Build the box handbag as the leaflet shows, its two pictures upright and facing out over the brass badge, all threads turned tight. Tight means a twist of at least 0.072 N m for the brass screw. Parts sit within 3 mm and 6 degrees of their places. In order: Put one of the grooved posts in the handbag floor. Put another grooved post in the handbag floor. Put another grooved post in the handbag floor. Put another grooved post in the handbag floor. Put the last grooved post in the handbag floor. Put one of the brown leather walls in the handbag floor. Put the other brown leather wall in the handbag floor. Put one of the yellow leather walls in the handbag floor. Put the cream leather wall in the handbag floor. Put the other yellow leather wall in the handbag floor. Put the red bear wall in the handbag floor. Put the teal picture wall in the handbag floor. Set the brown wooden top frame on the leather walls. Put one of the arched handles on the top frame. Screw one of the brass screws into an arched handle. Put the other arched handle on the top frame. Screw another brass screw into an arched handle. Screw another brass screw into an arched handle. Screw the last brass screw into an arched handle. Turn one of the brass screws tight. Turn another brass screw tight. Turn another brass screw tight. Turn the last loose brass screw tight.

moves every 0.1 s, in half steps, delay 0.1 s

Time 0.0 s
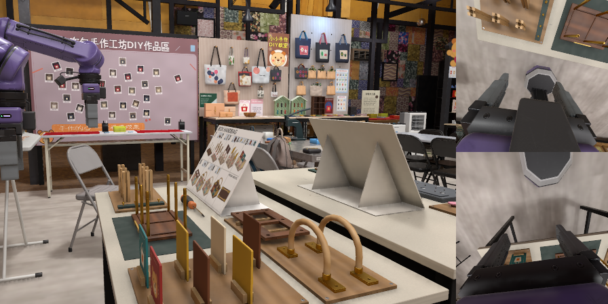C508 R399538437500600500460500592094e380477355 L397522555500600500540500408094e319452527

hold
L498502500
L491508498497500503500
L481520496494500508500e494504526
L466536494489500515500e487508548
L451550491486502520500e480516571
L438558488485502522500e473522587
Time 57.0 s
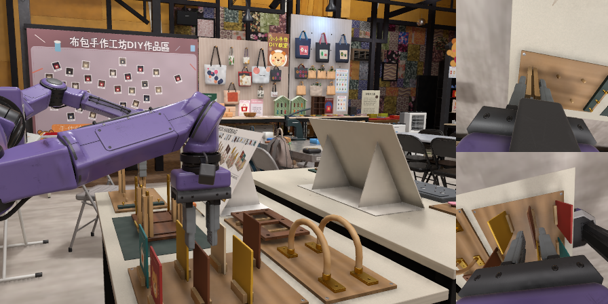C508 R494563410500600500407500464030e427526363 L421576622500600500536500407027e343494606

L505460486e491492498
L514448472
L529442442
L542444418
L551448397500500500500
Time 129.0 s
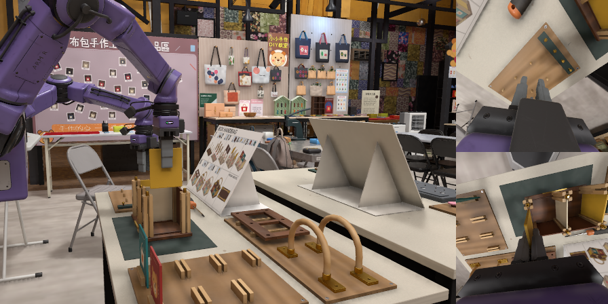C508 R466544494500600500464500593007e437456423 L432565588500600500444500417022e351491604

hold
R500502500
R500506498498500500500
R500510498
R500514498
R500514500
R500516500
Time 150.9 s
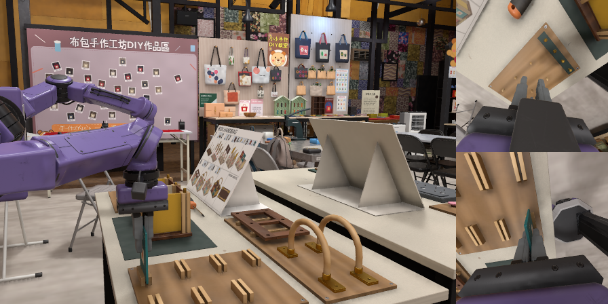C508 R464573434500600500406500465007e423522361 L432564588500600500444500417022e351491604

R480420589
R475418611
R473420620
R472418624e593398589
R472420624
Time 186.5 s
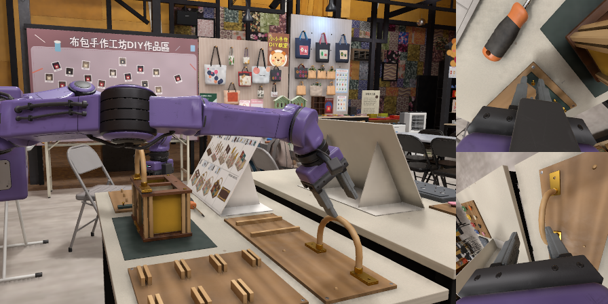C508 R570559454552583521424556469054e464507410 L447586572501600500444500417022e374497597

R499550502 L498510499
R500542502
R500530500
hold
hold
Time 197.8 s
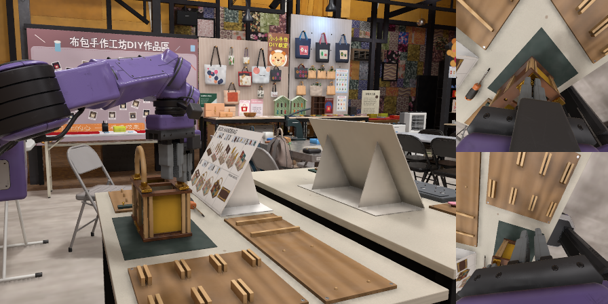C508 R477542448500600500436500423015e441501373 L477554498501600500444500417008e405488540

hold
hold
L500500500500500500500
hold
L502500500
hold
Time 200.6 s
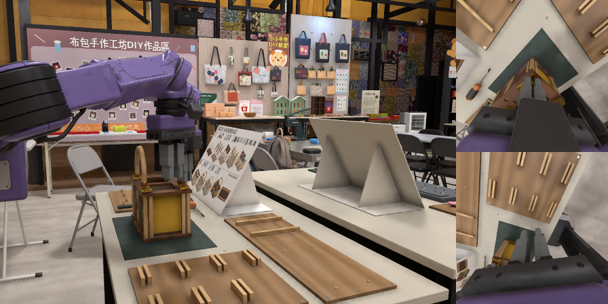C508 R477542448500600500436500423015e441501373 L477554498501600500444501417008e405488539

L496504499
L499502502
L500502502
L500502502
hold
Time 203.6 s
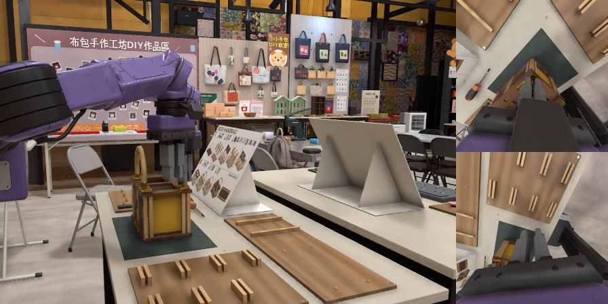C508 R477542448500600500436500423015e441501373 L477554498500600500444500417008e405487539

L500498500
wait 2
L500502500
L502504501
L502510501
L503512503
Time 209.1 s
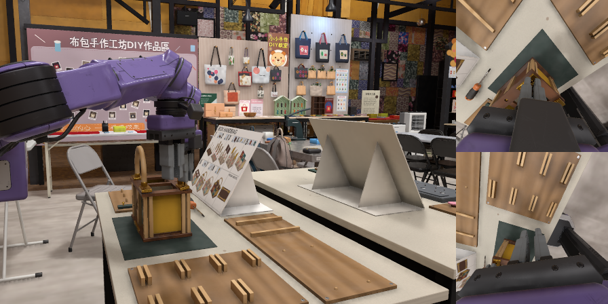C508 R477542448500600500436500423015e441501373 L478554498501600500445500417008e405487539

L497502503
hold
L501504504
hold
L503502505
L505502505
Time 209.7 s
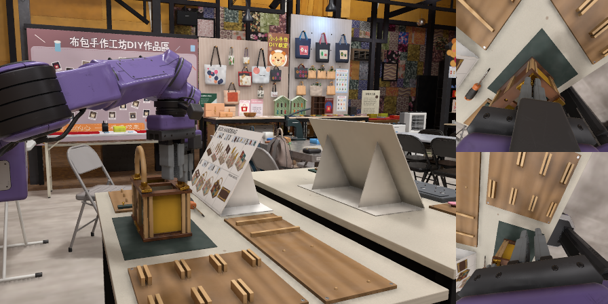C508 R477541448500600500436500423015e441501373 L477554499500600500444500417008e405487539

L507504504
L509504502
L506504499
L503504495500500500500
hold
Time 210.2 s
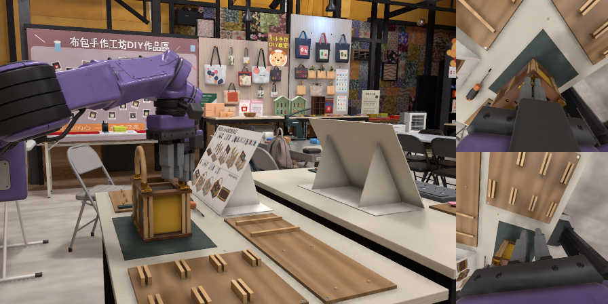C508 R477541448500600500436500423015e441501373 L479554499500600500444500417008e405488538

L498504492
L498502492
L496502491
L496504491
L494504493
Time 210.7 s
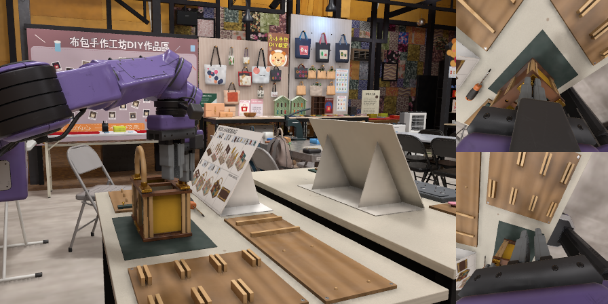C508 R477542448500600500436500423015e441501373 L478554498500600500445500417008e405488538

L493504496
L493502498
L496502501
hold
L498502500
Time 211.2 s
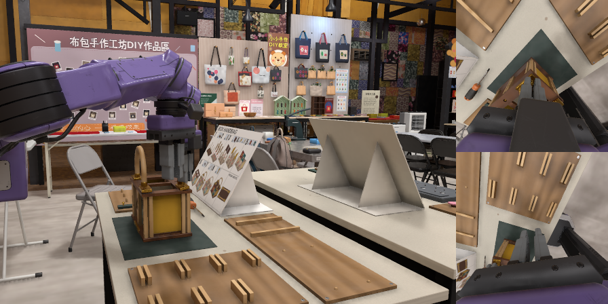C508 R477542448500600500436500423015e441501373 L478554498500600500444500417008e405487538

L498504500
hold
L500506498
hold
hold
L500502500
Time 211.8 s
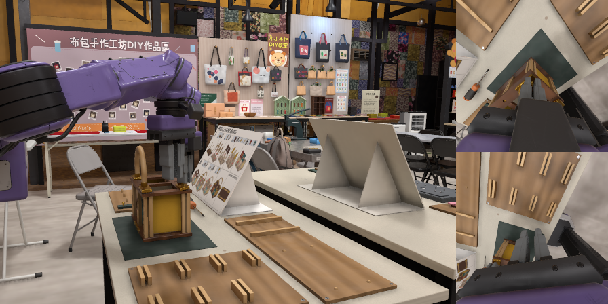C508 R477542448500600500436500423015e441501373 L477555498500600500444500417008e405488538

L500504500
hold
L500504500
L500504500
L500506500
hold
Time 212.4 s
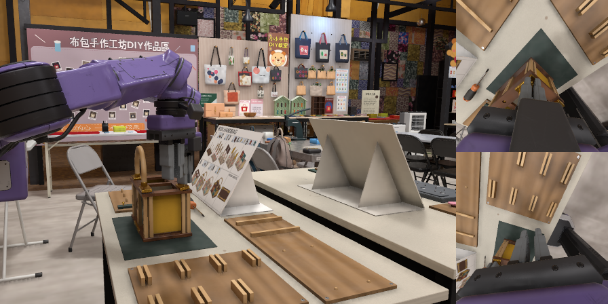C508 R477542448500600500436500423015e441501373 L477556498500600500444500417008e405488538

L500504500
L500506500
L500508500500500502500
L500506500
hold
L500504500
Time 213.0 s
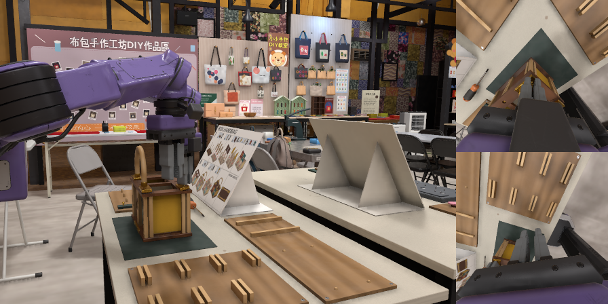C508 R477542448500600500436500423015e441501373 L477556498500600500444500417008e405488538

hold
hold
hold
hold
L500502500
hold
hold
L500500500
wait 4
L500496500
L500490500
L500486500
L500486500
L500490500
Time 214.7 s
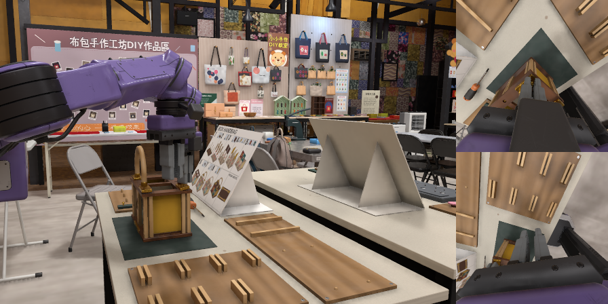C508 R477542448500600500436500423015e441501373 L477554498499600500444500417008e405488538

hold
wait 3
L500500502
L501504506
L503508505500502498500
L503512505
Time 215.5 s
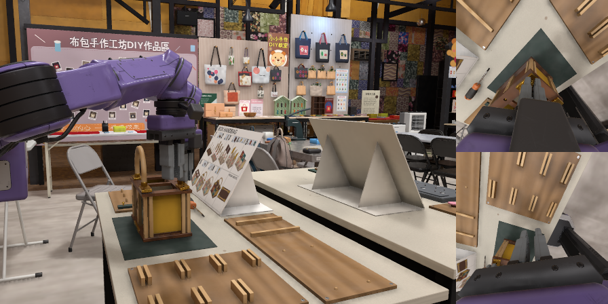C508 R477542448500600500436500423015e441501373 L478554498499600500444500417008e405488538

L501514504
L500500502500500500500
hold
hold
hold
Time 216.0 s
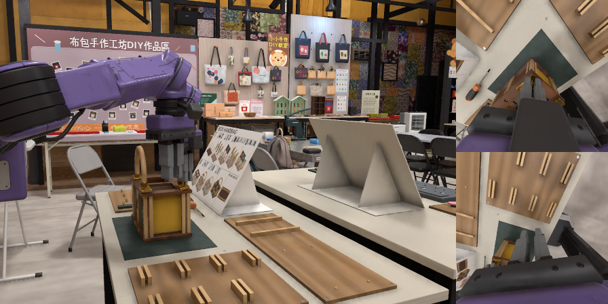C508 R477542448500600500436500423015e441501373 L478554498500600500444500417008e405488538

hold
hold
L500500502
L500502502
hold
hold
L500504502
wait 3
L500502500
hold
L499504502
hold
L501504504
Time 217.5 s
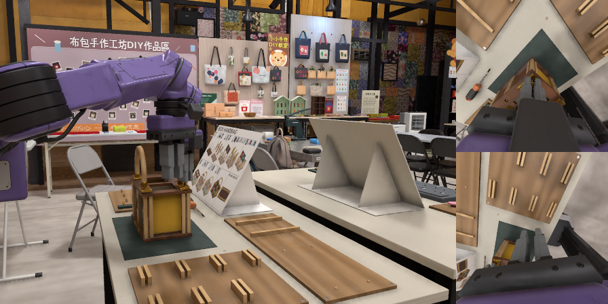C508 R477542448500600500436500423015e441501373 L478554498500600500444500417008e405487538

L503502503
L502502501
hold
L502504500
L503504497
L501504496
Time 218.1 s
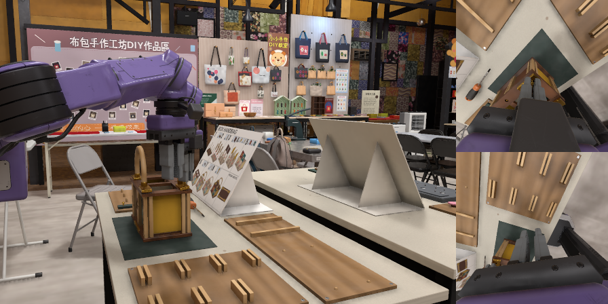C508 R477541448500600500436500423015e441501373 L478554499500600500444500417008e405488538

hold
L497504497
L497504495
L495504495
L495504497500500500500
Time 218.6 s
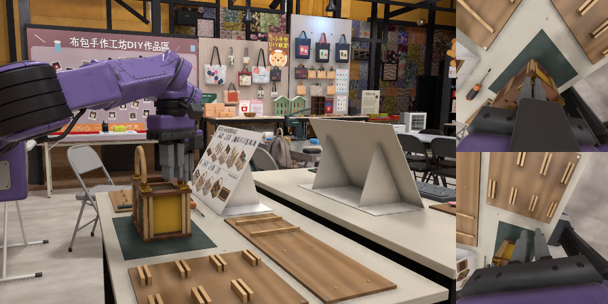C508 R477542448500600500436500423015e441501373 L478554498500600500444500417008e405487538

L494504499
L497502503
hold
L499502506
L502504508
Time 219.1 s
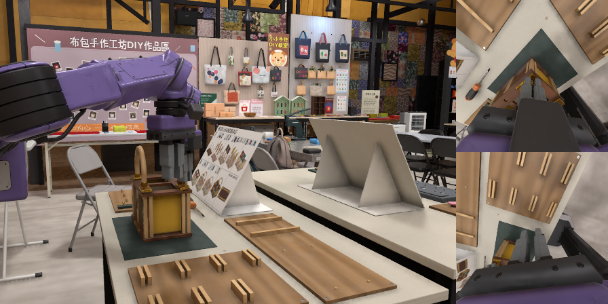C508 R477542448500600500436500423015e441501373 L477554498500600500444500417008e404487538

hold
L504502507
L506504507
L508504506
L507504504
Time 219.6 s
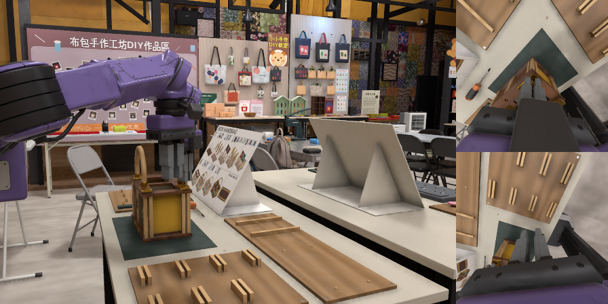C508 R477541448500600500436500423015e441501373 L478554499500600500444500417008e405487538

L509504502
L506504499
L505502495
L500500498
L496500501
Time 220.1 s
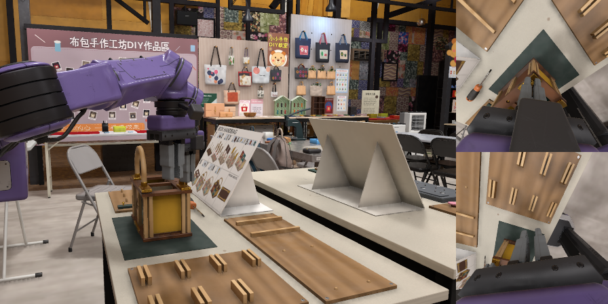C508 R477542448500600500436500423015e441501373 L479554499500600500444500417008e405488537

L497502503
L499504502
hold
L500506500
hold
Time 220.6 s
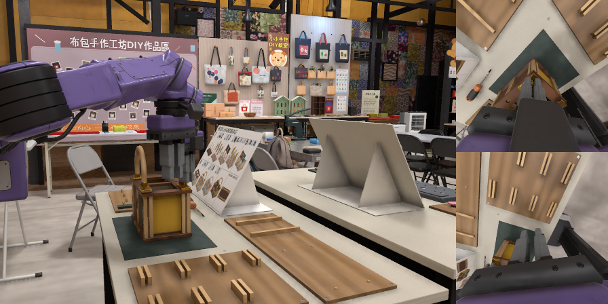C508 R477542448500600500436500423015e441501373 L479555499500600500444500417008e405488538

L500508500
hold
L500506500
L500504500
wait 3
L500504498
L498504499
L498502500
L499504502
L500504502
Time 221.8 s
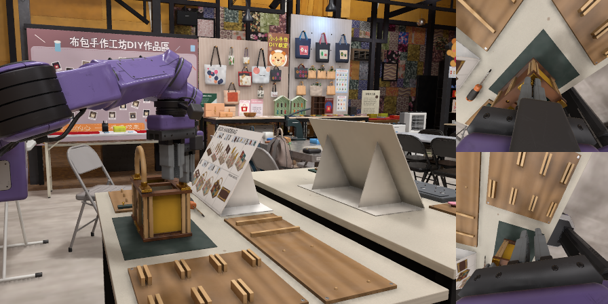C508 R477542448500600500436500423015e441501373 L479555499500600500444500417008e405488538

L502502501
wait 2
L501504498
hold
L499504496
hold
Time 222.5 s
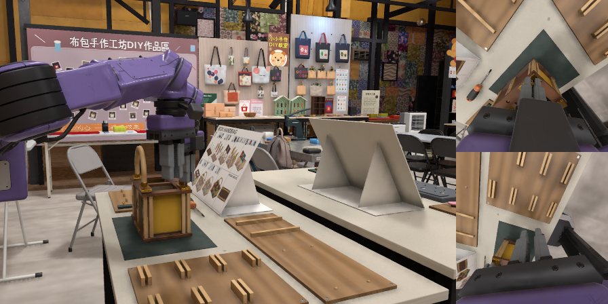C508 R477541448500600500436500423015e441501373 L479555499500600500444500417008e405488537

L497502495
L497504495
L495504497
L494504499
L496502501
L497502503
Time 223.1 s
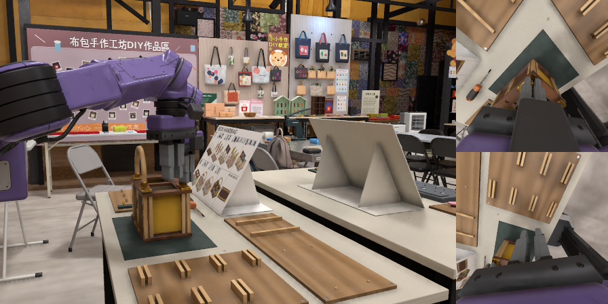C508 R477542448500600500436500423015e441501373 L478555499501600500444500417008e405487538

L497502505
L499504506
L502502508
hold
L504502507
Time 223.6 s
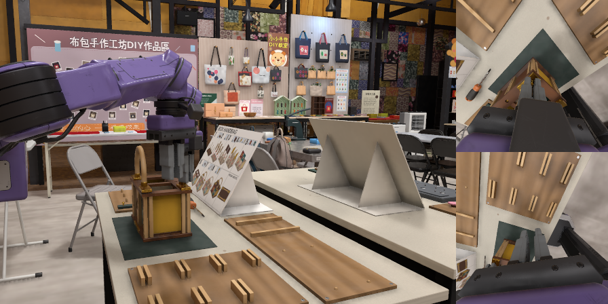C508 R477542448500600500436500423015e441501373 L478555499500600500444500417008e405487538

L505504505
L507504502
L506502501
L505502497
hold
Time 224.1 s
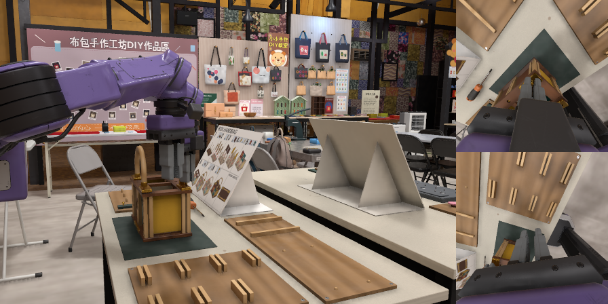C508 R477541448500600500436500423015e441501373 L479555500500600500444500417008e405488538

L503504495
L501504494
L500504492
hold
L499502494
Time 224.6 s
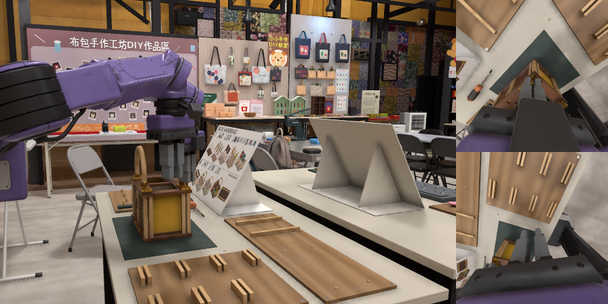C508 R477541448500600500436500423015e441501373 L479555499500600500444501417008e405489537

L497502495
L497502495
L495504495
hold
L494502499
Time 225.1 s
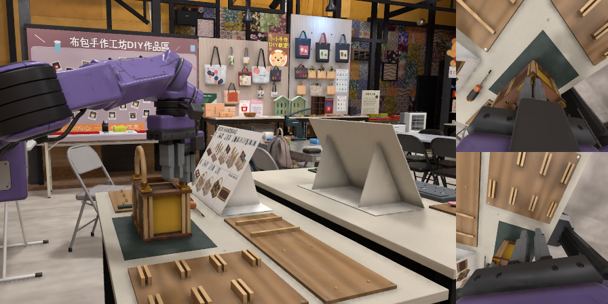C508 R477542448500600500436500423015e441501373 L479555498500600500444501417008e405488537

hold
hold
L494504501
hold
L495502503
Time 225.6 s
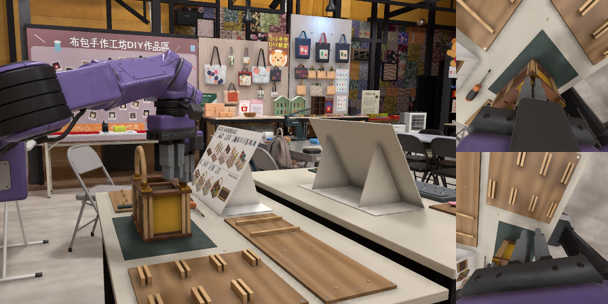C508 R477542448500600500436500423015e441501373 L478555498500600500444500417008e405487538

L497502505
L500498502
L500500502
L500502500
L500504500
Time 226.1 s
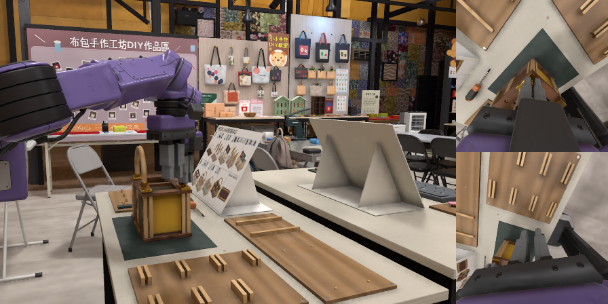C508 R477542448500600500436500423015e441501373 L478555499500600500444500417008e405487538

L500506500
hold
L500504500
L500506500
hold
L500508500
L500506500
hold
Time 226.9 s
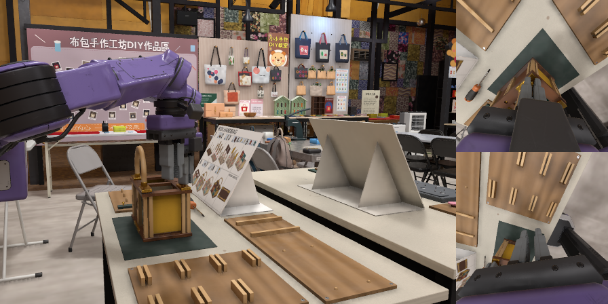C508 R477542448500600500436500423015e441501373 L478556499500600500444500417008e405488538

L500504500
hold
hold
L500500500
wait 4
L500496500
L500490500
L500486500
L500486500
hold
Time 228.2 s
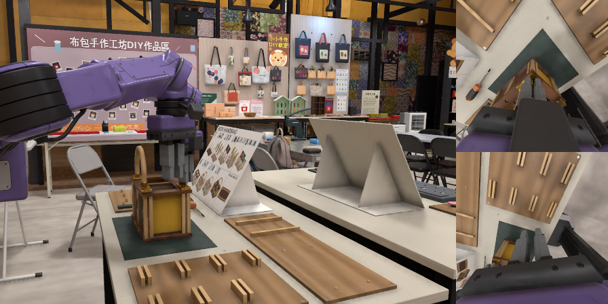C508 R477542448500600500436500423015e441501373 L478554499500600500444500417008e404487538

hold
L500498500
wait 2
L500502500
L500506500
L500510498
L500514498
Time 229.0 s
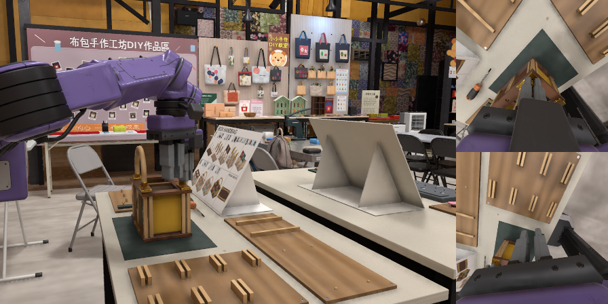C508 R477542448500600500436500423015e441501373 L478554499500600500444500417008e405487537

L500514498
L500516500
L500514500
L500514502
L500512502
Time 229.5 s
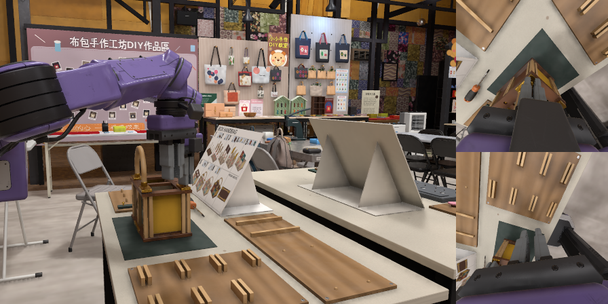C508 R477542448500600500436500423015e441501373 L478557498500600500444500417008e405488537

hold
hold
L500500500
hold
hold
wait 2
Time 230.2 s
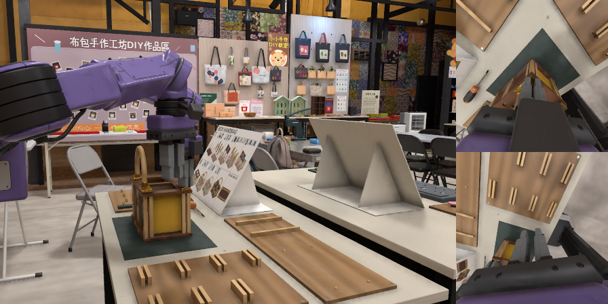C508 R477542448500600500436500423015e441501373 L478558498500600500444500417008e405488537

hold
L500500502
L500500502500506500500
L500500502500544500500
L500500502500588500500
L500500502500624500500
L502500501500640498500e508526523
L502500501500644498500
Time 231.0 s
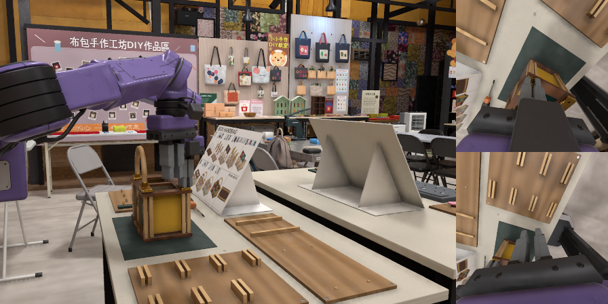C508 R477542448500600500436500423015e441501373 L478558498500600500413500450008e406490540

L503500503500638498510
L503498503500600500507
L500500500500558500500
hold
hold
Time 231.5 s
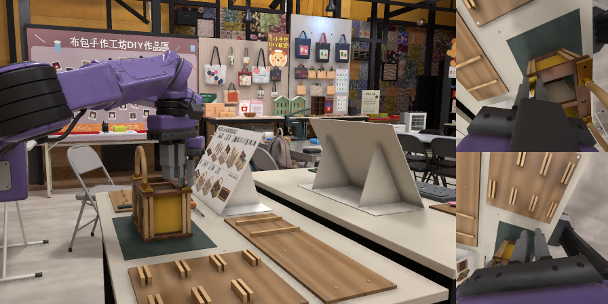C508 R477542448500600500436500423015e441501373 L478558499500600500402500521015e407494542

hold
hold
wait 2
L500490500
L500476500
L500452500
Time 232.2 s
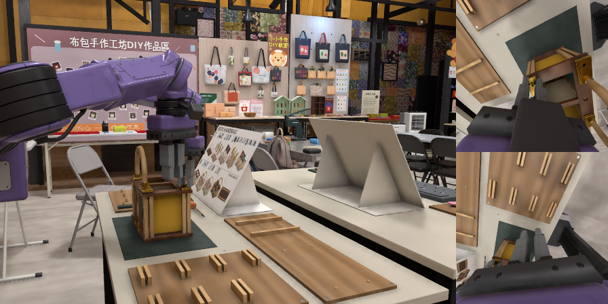C508 R477542448500600500436500423015e441501373 L478557498500600500403500522015e406493542

L499428502e493476498
L494410508500496500500
L485402516500492500500
L477410524500486500500
L470420530500484500500
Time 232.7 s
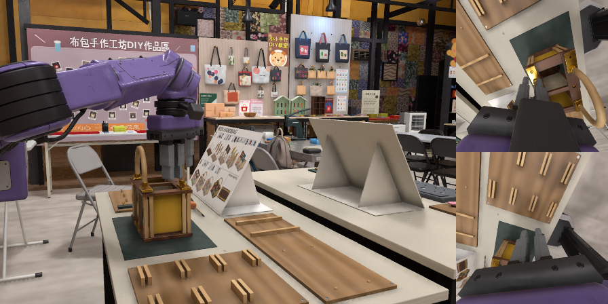C508 R477542448500600500436500423015e441501373 L476541500501600500402501519015e404486543

L469438532500482500500
L469454534500482500503
L466468537500480502500
L459476543500476502500e469468553
L451482553500470502500
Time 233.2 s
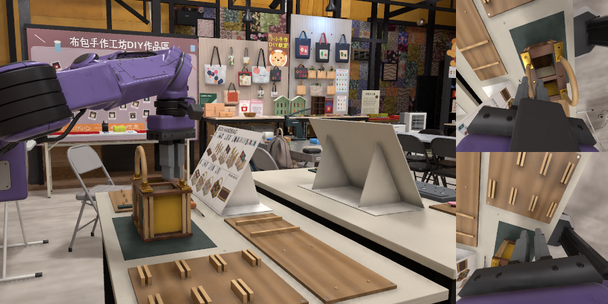C508 R477542448500600500436500423015e441501373 L470531507501600500400501506018e398477551

L443486561500466500500
L436490569500462500500
L434496569498460500500
L434500569499460502503e438472568
L436506569499460502500e439478564
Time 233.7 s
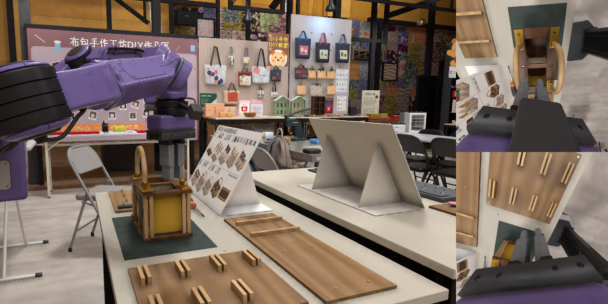C508 R477542448500600500436500423015e441501373 L458529520501600500402501481021e387470566

L445508563500464502500e447484554
L456512556500468502500
L464518556500472502500
L471528558500474502500
L476534561500476502500
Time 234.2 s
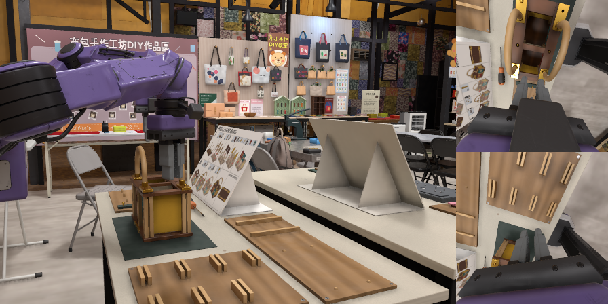C508 R477542448500600500436500423015e441501373 L449532532501600500409501460021e378467575

L481540558500478500500
L483548556500478500500
L484556555500476500500
L482574564500470502500e483526539
L480588573500466500500e482534543
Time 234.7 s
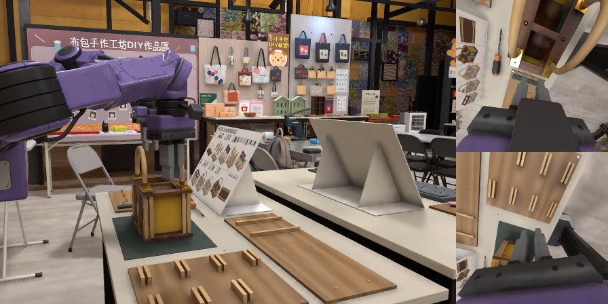C508 R477542448500600500436500423015e441501373 L446542543501600500417500445021e373470582

L478602581500464500500
L477610584500464500500
L476614582500466500500
L477614575500468500500e490546537
L481606566500472500500
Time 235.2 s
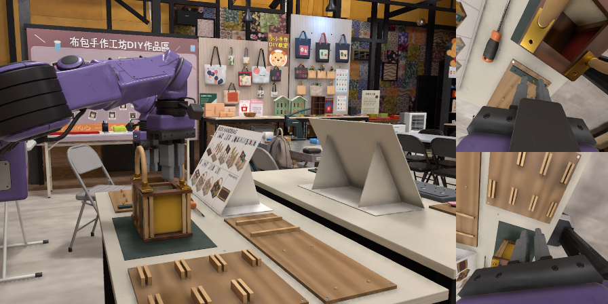C508 R477542448500600500436500423015e441501373 L442563559500600500432500426021e370477590

L483596556500476500500
L488578544500480500500
L490564535502484500500
L493552524502488500500
L496546517
